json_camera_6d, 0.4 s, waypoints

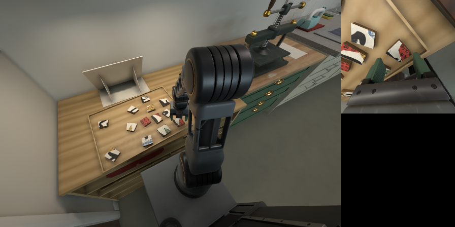R 46 20 728, 1 58 81, 100 5 -4, 67. Base. Head -27 54. Camera 666, 0 -59 -81
{"arm": {"position": [0.046, 0.020, 0.728], "rotation": [0.066, -0.813, 0.578, 0.998, 0.050, -0.043], "gripper": 0.067}, "base": [0.000, 0.000, 0.000], "head": [-0.476, 0.943]}

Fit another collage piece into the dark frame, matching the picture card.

{"arm": {"position": [-0.027, 0.068, 0.701], "rotation": [-0.544, -0.681, 0.491, 0.839, -0.440, 0.320], "gripper": 0.067}, "base": [0.000, 0.000, 0.000], "head": [-0.476, 0.942]}
